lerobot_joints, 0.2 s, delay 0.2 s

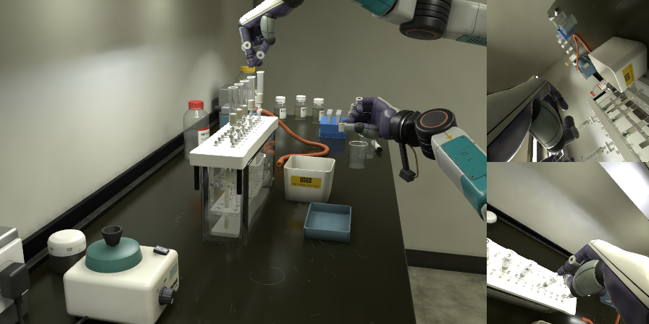R joints 99 0 -72 45 53 -86 52, 709 16 330, 0 0 -100, 98 -20 0, 0, tips 15 53 117, 28 54 121, 3 47 119, -8 30 71, -17 31 63. L joints 39 37 -57 123 -9 -32 -32, 539 -10 205, 100 -6 0, 6 100 0, 0, tips 17 -34 104, 19 -62 105, 7 -36 87, -9 -32 78, -18 -32 70. Torso joints 473. Camera 498 1061 441, 21 -93 -29, -97 -22 1
{"right_j1.pos": 99.4, "right_j2.pos": 0.5, "right_j3.pos": -71.7, "right_j4.pos": 45.4, "right_j5.pos": 52.6, "right_j6.pos": -86.4, "right_j7.pos": 52.2, "right_grip.pos": 0, "right_thumb_x.pos": 15.2, "right_thumb_y.pos": 52.6, "right_thumb_z.pos": 116.7, "right_index_x.pos": 27.8, "right_index_y.pos": 53.6, "right_index_z.pos": 120.8, "right_middle_x.pos": 3.4, "right_middle_y.pos": 46.7, "right_middle_z.pos": 119.0, "right_ring_x.pos": -8.1, "right_ring_y.pos": 29.9, "right_ring_z.pos": 71.2, "right_little_x.pos": -17.3, "right_little_y.pos": 30.9, "right_little_z.pos": 63.5, "left_j1.pos": 38.7, "left_j2.pos": 37.4, "left_j3.pos": -57.4, "left_j4.pos": 123.3, "left_j5.pos": -9.3, "left_j6.pos": -32.1, "left_j7.pos": -31.6, "left_grip.pos": 0, "left_thumb_x.pos": 17.4, "left_thumb_y.pos": -33.8, "left_thumb_z.pos": 103.9, "left_index_x.pos": 18.6, "left_index_y.pos": -62.4, "left_index_z.pos": 104.7, "left_middle_x.pos": 6.6, "left_middle_y.pos": -36.0, "left_middle_z.pos": 87.1, "left_ring_x.pos": -9.0, "left_ring_y.pos": -32.0, "left_ring_z.pos": 78.5, "left_little_x.pos": -18.2, "left_little_y.pos": -32.3, "left_little_z.pos": 70.1, "t1.pos": 473.2}

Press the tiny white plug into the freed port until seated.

{"right_j1.pos": 100.1, "right_j2.pos": 0.3, "right_j3.pos": -71.3, "right_j4.pos": 44.9, "right_j5.pos": 52.7, "right_j6.pos": -86.8, "right_j7.pos": 51.8, "right_grip.pos": 0, "right_thumb_x.pos": 12.3, "right_thumb_y.pos": 45.6, "right_thumb_z.pos": 119.6, "right_index_x.pos": 28.0, "right_index_y.pos": 54.3, "right_index_z.pos": 121.2, "right_middle_x.pos": 2.5, "right_middle_y.pos": 50.6, "right_middle_z.pos": 121.8, "right_ring_x.pos": -8.2, "right_ring_y.pos": 29.8, "right_ring_z.pos": 70.0, "right_little_x.pos": -17.1, "right_little_y.pos": 31.6, "right_little_z.pos": 64.1, "left_j1.pos": 38.9, "left_j2.pos": 37.3, "left_j3.pos": -57.5, "left_j4.pos": 123.1, "left_j5.pos": -9.2, "left_j6.pos": -31.9, "left_j7.pos": -31.6, "left_grip.pos": 0, "left_thumb_x.pos": 17.2, "left_thumb_y.pos": -33.8, "left_thumb_z.pos": 103.9, "left_index_x.pos": 18.3, "left_index_y.pos": -62.8, "left_index_z.pos": 104.5, "left_middle_x.pos": 6.6, "left_middle_y.pos": -36.1, "left_middle_z.pos": 87.2, "left_ring_x.pos": -9.0, "left_ring_y.pos": -31.8, "left_ring_z.pos": 77.7, "left_little_x.pos": -17.7, "left_little_y.pos": -32.8, "left_little_z.pos": 70.7, "t1.pos": 473.2}
